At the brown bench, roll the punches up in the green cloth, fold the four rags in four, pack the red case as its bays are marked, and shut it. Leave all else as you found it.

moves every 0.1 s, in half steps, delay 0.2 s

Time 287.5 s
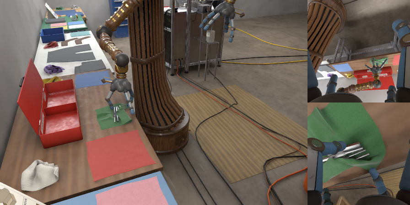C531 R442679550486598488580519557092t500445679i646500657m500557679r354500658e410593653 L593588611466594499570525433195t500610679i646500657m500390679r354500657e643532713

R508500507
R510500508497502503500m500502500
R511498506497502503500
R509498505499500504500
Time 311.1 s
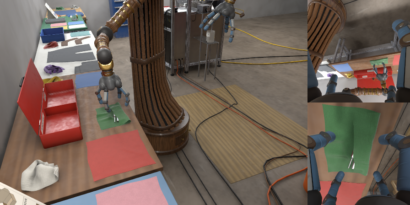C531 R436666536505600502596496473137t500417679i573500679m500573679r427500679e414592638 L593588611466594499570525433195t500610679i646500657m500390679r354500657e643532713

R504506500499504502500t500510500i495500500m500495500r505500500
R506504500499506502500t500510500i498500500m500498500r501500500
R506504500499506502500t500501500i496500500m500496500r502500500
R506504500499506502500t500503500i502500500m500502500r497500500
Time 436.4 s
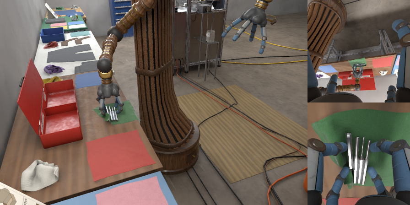C531 R430680541500600500590500457083t500448678i550500678m500550678r448499678e430594644 L615588554466594497573525436195t500610679i646500657m500390679r354500657e660532658

Rr498502501
R501500503t500499500
R499498502500500500500r501503500
Rt500501500r502503500
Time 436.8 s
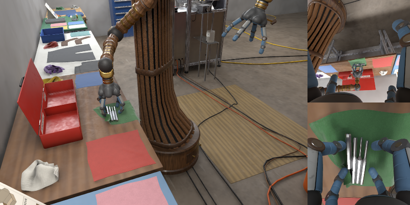C531 R431680541500600500590500457089t500445679i554500679m500553679r442499680e431594644 L615588554466594497573525436195t500610679i646500657m500390679r354500657e660532658

Rt500501500r503502499
Rr504501499
Rr504501499
Rr504501499
hold
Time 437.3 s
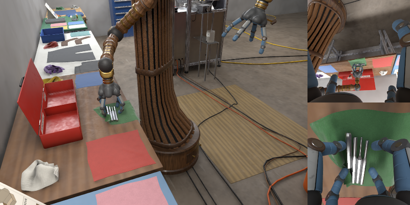C531 R431680541499600500590500457088t500446679i554500679m500553679r443501679e431594644 L615588554466594497573525436195t500610679i646500657m500390679r354500657e660532658

Rr503500500
Rr503500500
hold
hold
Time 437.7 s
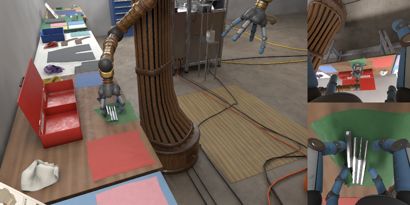C531 R431680541499600500590500457088t500446679i554500679m500553679r445501679e431594644 L615588554466594497573525436195t500610679i646500657m500390679r354500657e660532658

Rr502500500
hold
R501500503r501499500
R505500504
R507500505
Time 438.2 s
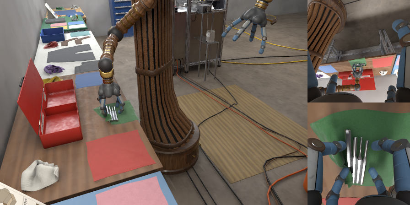C531 R431680541499600500590500457088t500446679i554500679m500553679r447501679e431594644 L615588554466594497573525436195t500610679i646500657m500390679r354500657e660532658

R509500505501498498500
R509498505r501501500
R509498505500498500500
R509500505
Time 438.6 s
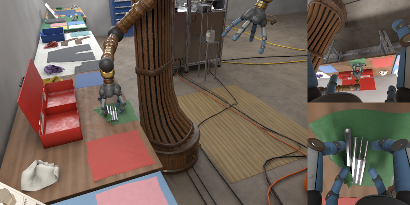C531 R432680541500600500590500457088t500446679i554500679m500553679r446499679e431594645 L615588554466594497573525436195t500610679i646500657m500390679r354500657e660532658

R509500505r501502500
R509498505501498498500
R509498505
R509500505r501503500
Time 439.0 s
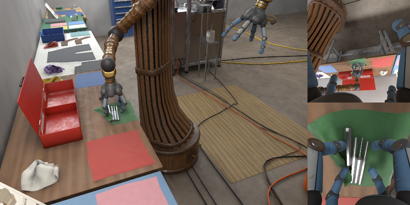C531 R434680542499600499591500458088t500446679i554500679m500553679r446499679e431594645 L615588554466594497573525436195t500610679i646500657m500390679r354500657e660532658

R509500505
R509498505501498498500
hold
hold
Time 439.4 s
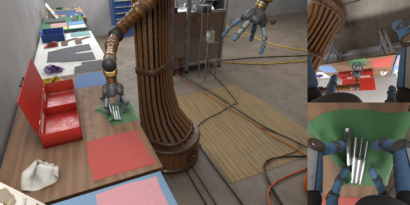C531 R436680542500600500591500459088t500446679i554500679m500553679r446500679e432594646 L615588554466594497573525436195t500610679i646500657m500390679r354500657e660532658

hold
Rr500502500
R499500502500498500500
R499500502500494500500
R499500502500492500500r501501500
